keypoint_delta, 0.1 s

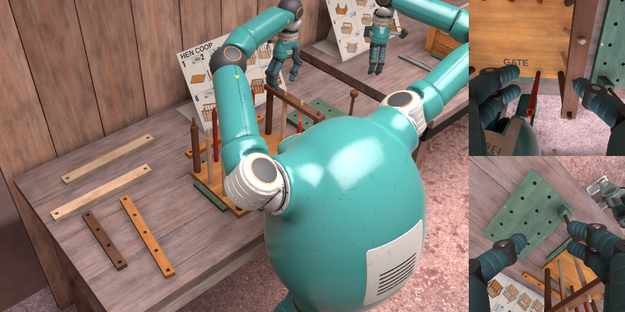R 435 854 1423, -1 100 0, -9 0 -100, 41, tips 0 -30 145, 12 28 147, -12 29 146. L 144 862 1350, -3 100 0, 78 2 63, 54, tips 0 36 145, 12 -35 147, -12 -36 147. Base. Camera 1179, -1 65 76, 100 1 0

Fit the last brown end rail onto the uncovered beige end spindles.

R499500500501499504500499495t500500500i500501500m500501500 L456494467504500504496501498t500500500i500500500m500500500 B500500500
